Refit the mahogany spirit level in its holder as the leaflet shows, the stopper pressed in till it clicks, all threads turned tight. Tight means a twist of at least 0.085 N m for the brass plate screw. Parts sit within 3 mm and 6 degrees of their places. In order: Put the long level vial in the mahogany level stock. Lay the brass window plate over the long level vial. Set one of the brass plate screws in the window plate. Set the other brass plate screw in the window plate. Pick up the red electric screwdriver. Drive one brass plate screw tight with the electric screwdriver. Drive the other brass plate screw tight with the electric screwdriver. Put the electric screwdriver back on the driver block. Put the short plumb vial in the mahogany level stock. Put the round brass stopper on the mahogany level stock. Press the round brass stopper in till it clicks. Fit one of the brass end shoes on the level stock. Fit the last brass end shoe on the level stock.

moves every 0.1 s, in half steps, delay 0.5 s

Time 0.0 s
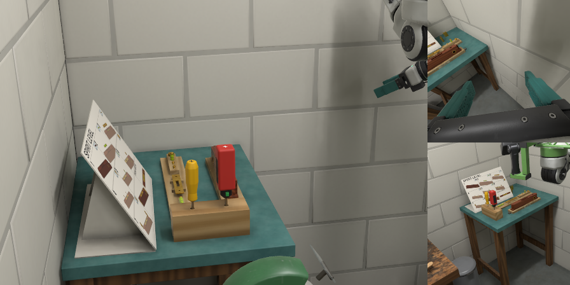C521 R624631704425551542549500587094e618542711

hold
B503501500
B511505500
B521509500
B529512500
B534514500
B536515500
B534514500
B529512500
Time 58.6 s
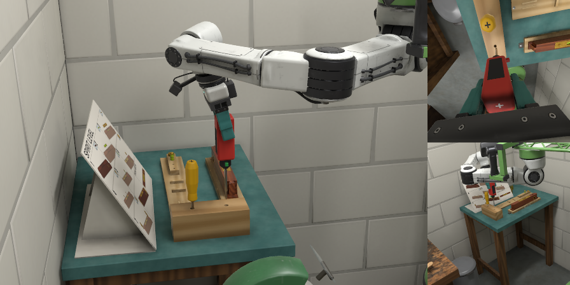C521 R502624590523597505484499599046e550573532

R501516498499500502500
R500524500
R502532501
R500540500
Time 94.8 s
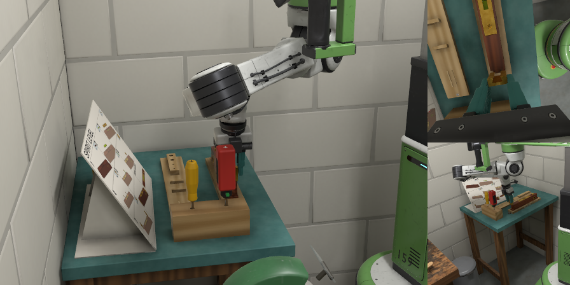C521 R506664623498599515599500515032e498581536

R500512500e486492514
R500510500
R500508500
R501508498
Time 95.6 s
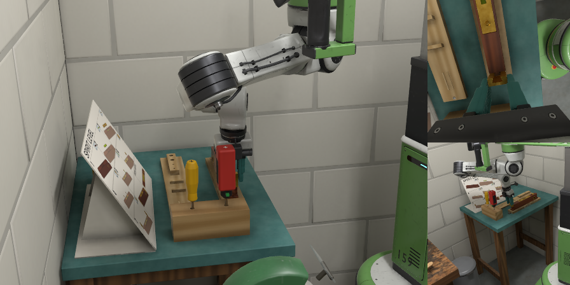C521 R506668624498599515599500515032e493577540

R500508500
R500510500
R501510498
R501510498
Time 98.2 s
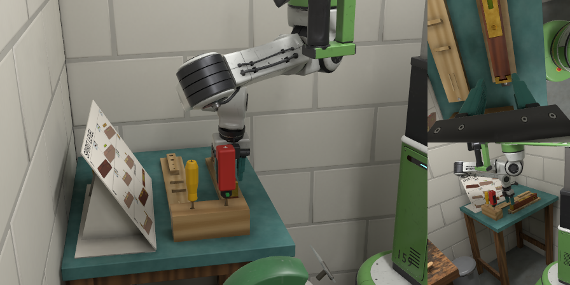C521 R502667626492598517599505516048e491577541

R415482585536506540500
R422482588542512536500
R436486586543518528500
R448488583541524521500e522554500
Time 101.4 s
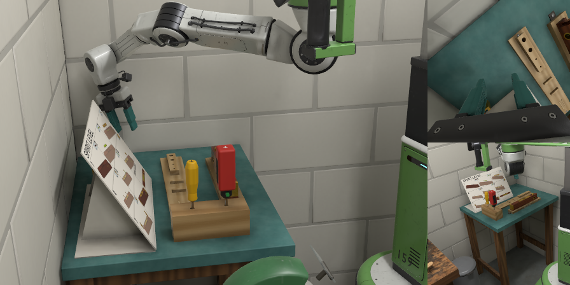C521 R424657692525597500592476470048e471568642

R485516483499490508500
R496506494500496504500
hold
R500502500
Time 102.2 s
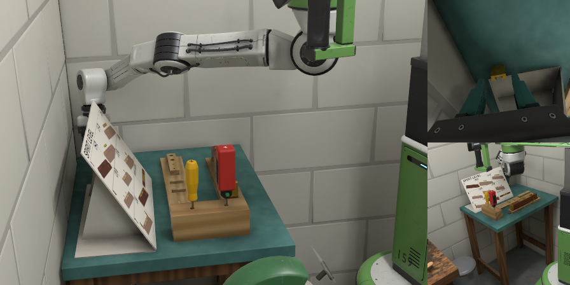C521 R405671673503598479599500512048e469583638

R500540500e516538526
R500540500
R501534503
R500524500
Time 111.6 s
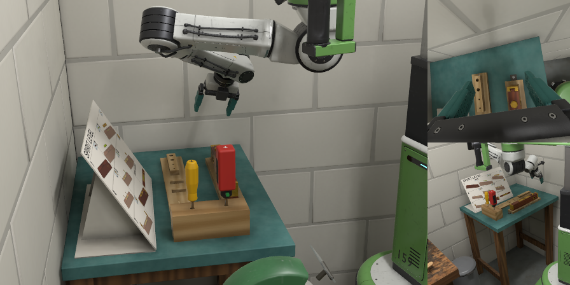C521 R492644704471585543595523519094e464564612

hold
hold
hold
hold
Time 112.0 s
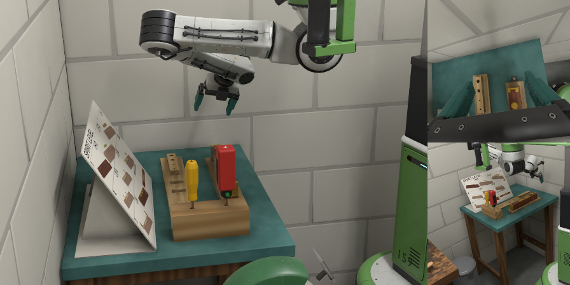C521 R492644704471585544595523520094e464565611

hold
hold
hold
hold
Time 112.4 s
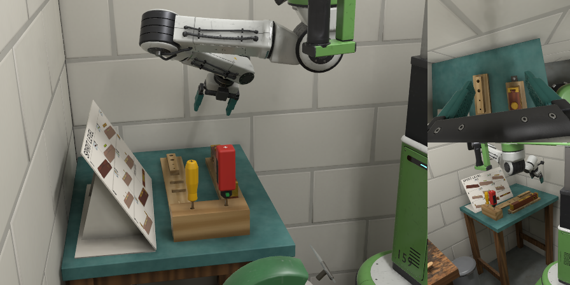C521 R492644704471585544595523520094e464565611

done
